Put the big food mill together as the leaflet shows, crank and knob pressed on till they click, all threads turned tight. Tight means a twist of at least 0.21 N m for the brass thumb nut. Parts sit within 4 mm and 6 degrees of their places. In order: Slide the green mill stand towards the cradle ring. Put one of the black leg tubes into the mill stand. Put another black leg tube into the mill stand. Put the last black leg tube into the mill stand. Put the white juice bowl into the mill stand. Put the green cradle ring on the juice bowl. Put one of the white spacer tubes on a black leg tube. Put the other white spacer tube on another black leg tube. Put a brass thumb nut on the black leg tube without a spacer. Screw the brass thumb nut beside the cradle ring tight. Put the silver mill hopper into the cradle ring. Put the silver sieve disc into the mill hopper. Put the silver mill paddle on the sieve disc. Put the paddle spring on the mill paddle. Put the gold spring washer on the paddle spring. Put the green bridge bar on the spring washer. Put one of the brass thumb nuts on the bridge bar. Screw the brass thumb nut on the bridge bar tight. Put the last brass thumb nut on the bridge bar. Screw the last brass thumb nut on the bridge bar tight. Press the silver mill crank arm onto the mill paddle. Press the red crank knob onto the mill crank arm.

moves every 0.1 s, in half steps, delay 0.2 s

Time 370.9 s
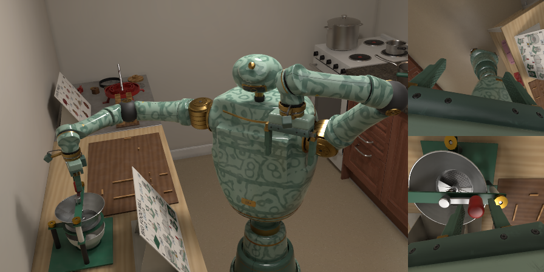C528 R359732601497600500457498590046e406679657 L543655508495600494414499552110e613622524

R501474496
R500448487500500500534
R499426475
R498414466
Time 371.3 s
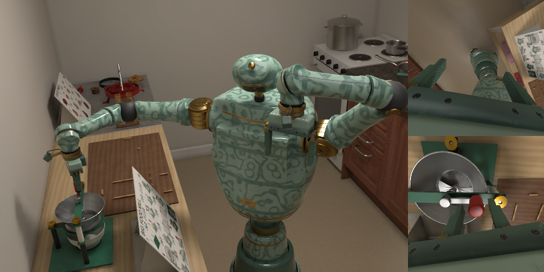C528 R358730601497600501457498590046e406679656 L543655508495600494414499552110e613622524

R496408459
R496410459
R499422470e499454456 Le500500500
R501436484e502454471
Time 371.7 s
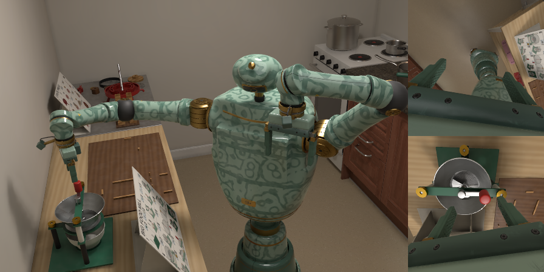C528 R358713594497600501457498590080e405674648 L543655508495600494414499552110e613622524

R500462494e502472486
Re500492494
R500500500
hold
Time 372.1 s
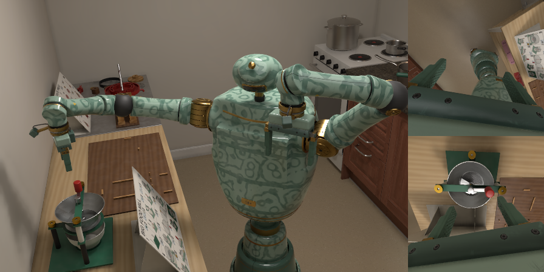C528 R357699590497600501457498590080e405666641 L543655508495600494414499552110e613622524

hold
hold
hold
hold
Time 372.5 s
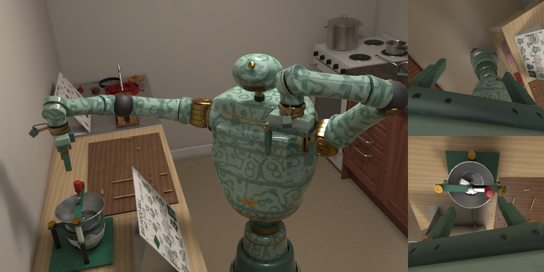C528 R357699589497600501457498590080e405666641 L543655508495600494414499552110e613622524

hold
hold
hold
hold
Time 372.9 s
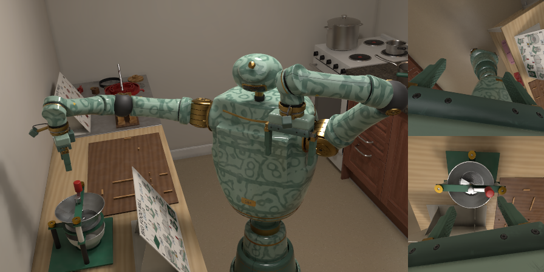C528 R357699589497600501457498590080e405666641 L543655508495600494414499552110e613622524

hold
hold
hold
hold
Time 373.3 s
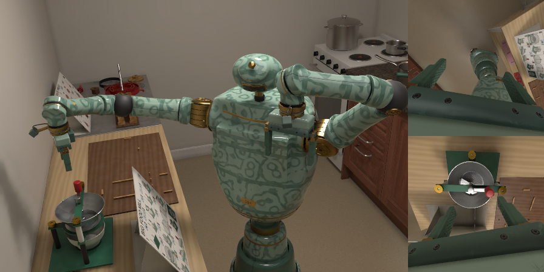C528 R357699589497600501457498590080e405666641 L543655508495600494414499552110e613622524

done
